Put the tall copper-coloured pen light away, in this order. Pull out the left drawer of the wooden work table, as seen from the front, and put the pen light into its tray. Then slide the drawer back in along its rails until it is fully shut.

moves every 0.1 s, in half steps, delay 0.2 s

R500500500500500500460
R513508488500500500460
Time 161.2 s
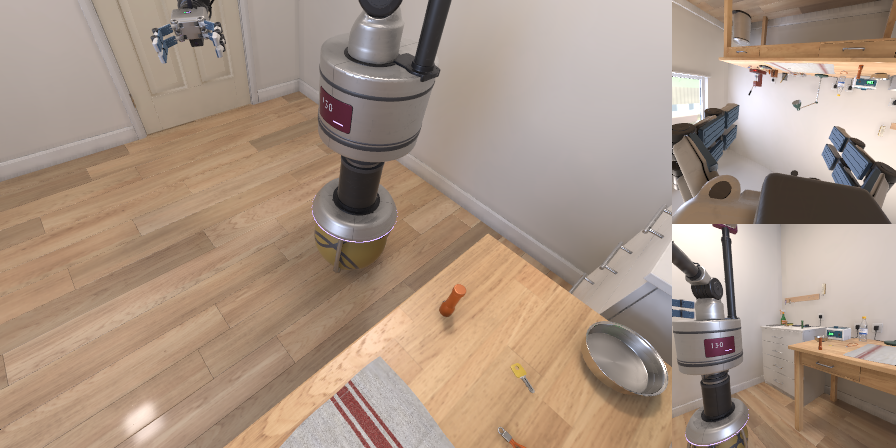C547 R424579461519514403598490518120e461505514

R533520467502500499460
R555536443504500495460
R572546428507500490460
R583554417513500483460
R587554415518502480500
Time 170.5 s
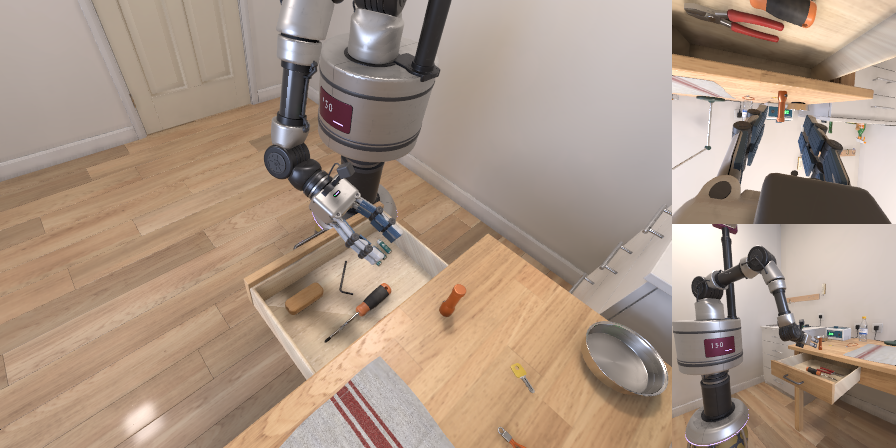C547 R539623356577534446560490579055e503525419

R536510471
R515506487
R505502496
hold
hold
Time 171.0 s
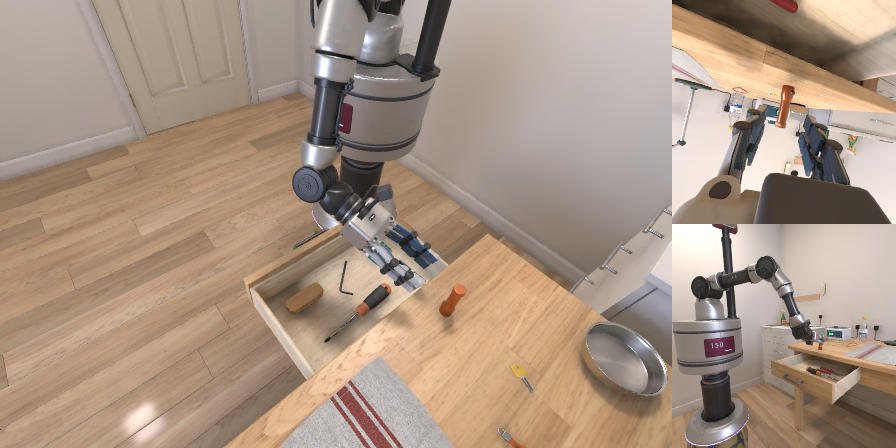C547 R553624344578535448556500583055e514529414

hold
R521510488500500500485
R540520473
R556528465
R555526463
R547520469
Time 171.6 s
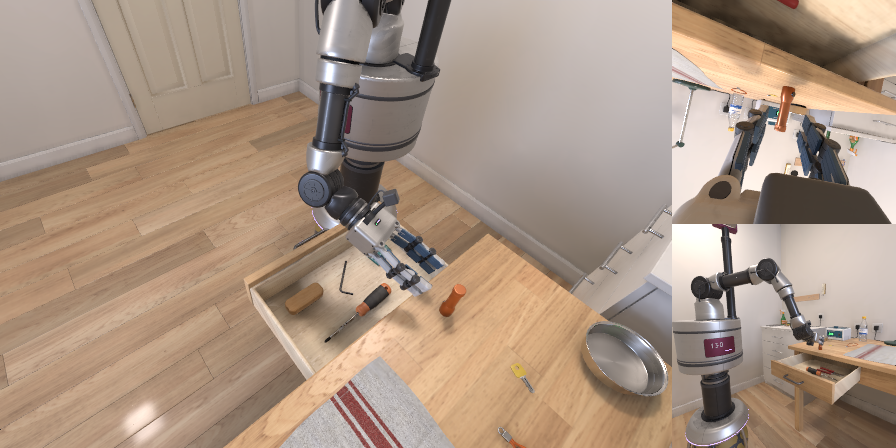C547 R557626341578535448556499583047e516532413

R537516476
R518508487
hold
hold
R500500500500500500473
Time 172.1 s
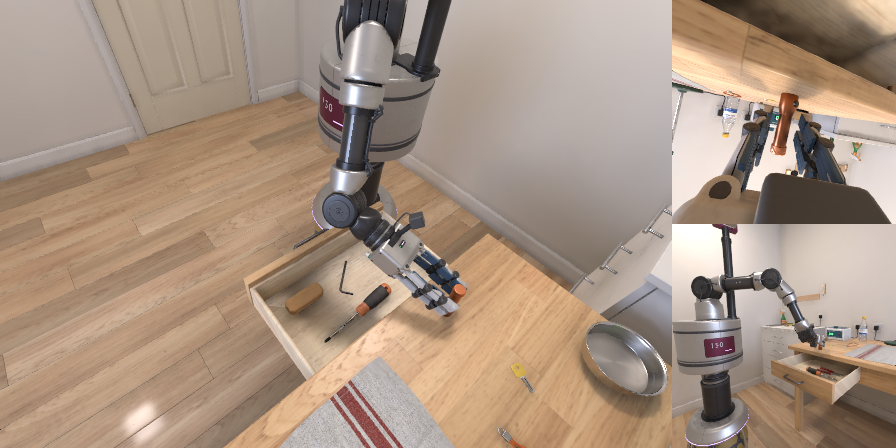C547 R568631334578535448556499583040e524539411

hold
hold
hold
hold
hold
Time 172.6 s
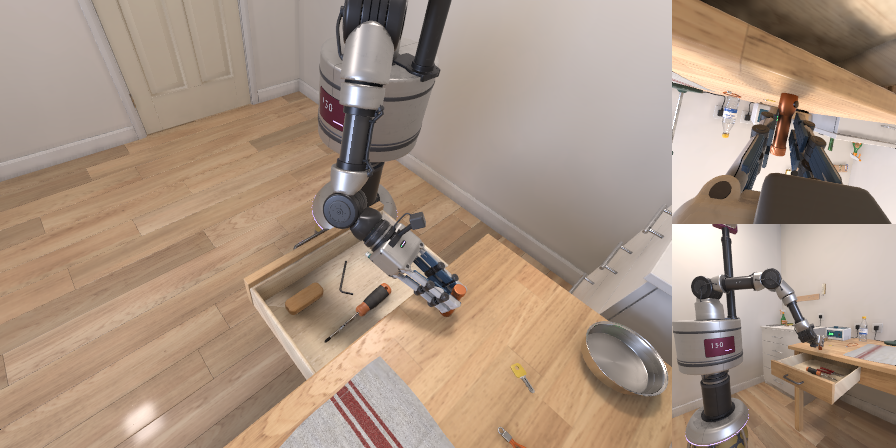C547 R568631334578535448556500583021e524539411

hold
hold
R498468501498498501490
R499440506494494505500
R494428526480480520500
R490442551466464535500
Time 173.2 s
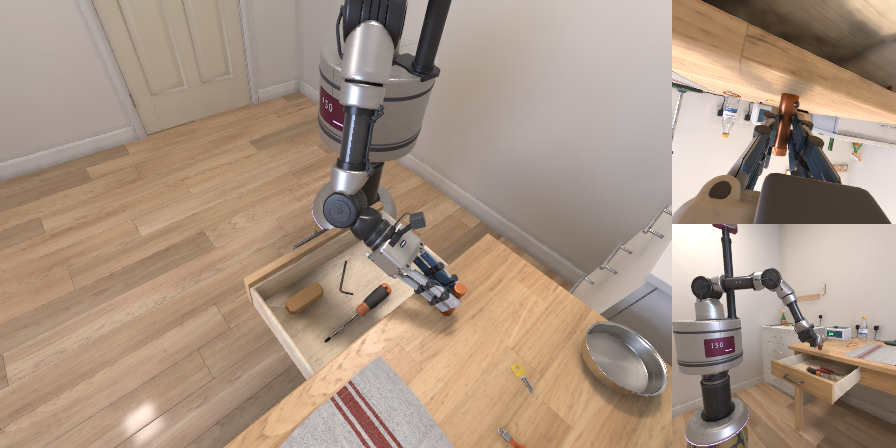C547 R568630334578535448555500583020e524538411

R487464561456456544500
R489488560454452548500
R491502556454452548500
R489502553454452548500
R487504554455452550500
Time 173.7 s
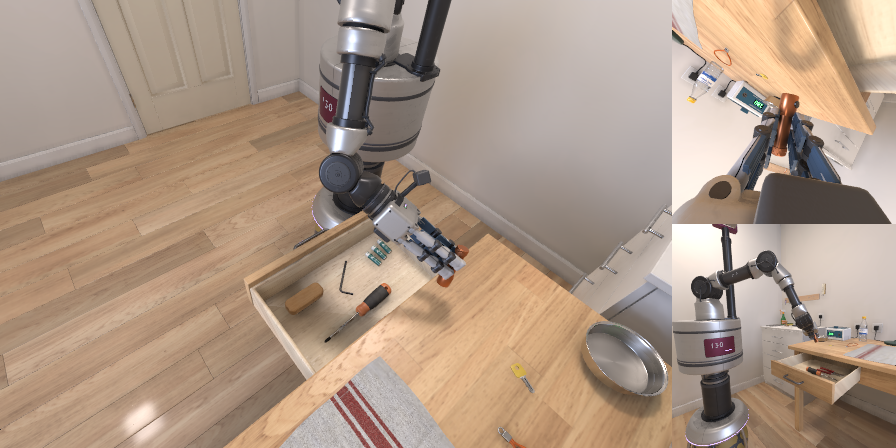C547 R565617346580545459524538589020e522519415

R489508553456450549500
R489518550456448549500
R490526547456448549500
R492532543458448548500
R493538537460448547500
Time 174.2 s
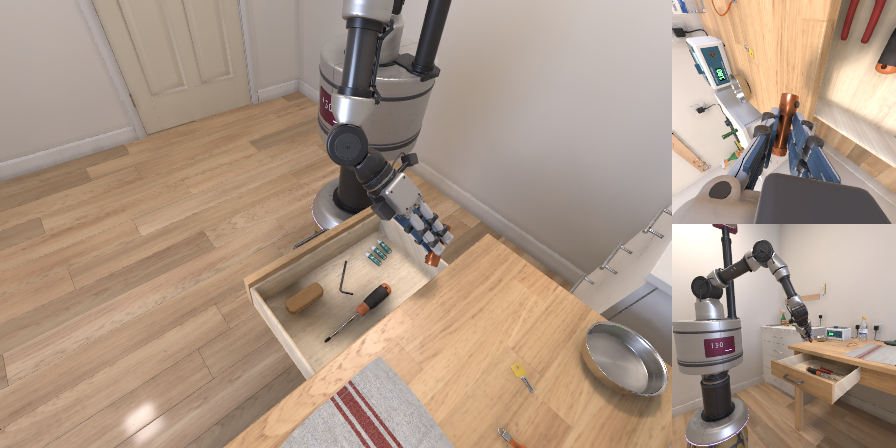C547 R562619359571563470466569564020e524508419

R492544530461446548500
R493548525462448547500
R494550519465446547500
R495552516468446548500
R495550511471444548500
